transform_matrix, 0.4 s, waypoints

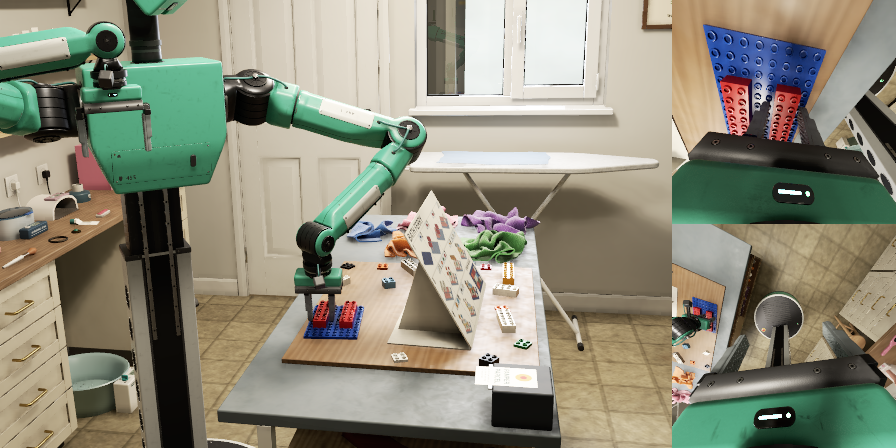R 404 -131 1348, 0 0 -100, 0 -100 0, 110. L 331 315 879, -15 8 -99, -49 -87 0, 42. Base. Camera 1979 -308 1604, -89 36 -27, 39 92 -3
right matrix: 1.000 0.000 -0.002 0.404 0.000 -1.000 -0.001 -0.131 -0.002 0.001 -1.000 1.348; gripper: 0.110
left matrix: 0.856 -0.494 -0.150 0.331 -0.487 -0.869 0.083 0.315 -0.172 0.002 -0.985 0.879; gripper: 0.042
base: 0.000 0.000 0.000

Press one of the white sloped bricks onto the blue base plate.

right matrix: 1.000 0.001 -0.001 0.404 0.001 -1.000 0.000 -0.130 -0.001 0.000 -1.000 1.347
left matrix: 0.856 -0.494 -0.150 0.330 -0.487 -0.869 0.084 0.317 -0.172 0.001 -0.985 0.893
